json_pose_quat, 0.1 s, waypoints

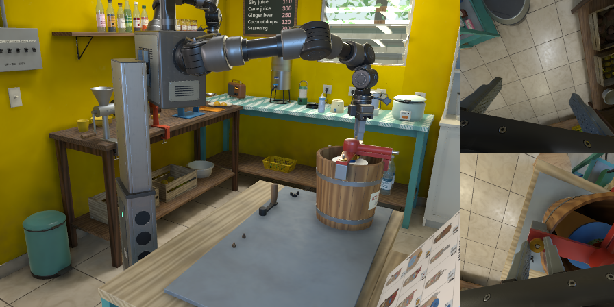R 610 -481 290, 0 0 -100, -42 -91 0, 23. L 448 474 526, 0 0 -100, 0 100 0, 110. Base. Camera -425 -1482 640, 43 85 -30, 89 -45 1
{"right": {"position": [0.610, -0.481, 0.290], "rotation": [0.001, 0.977, -0.213, 0.002], "gripper": 0.023}, "left": {"position": [0.448, 0.474, 0.526], "rotation": [0.000, 0.000, -1.000, 0.000], "gripper": 0.110}, "base": [0.000, 0.000, 0.000]}

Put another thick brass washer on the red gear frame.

{"right": {"position": [0.610, -0.481, 0.284], "gripper": 0.000}, "base": [0.000, 0.000, 0.001]}
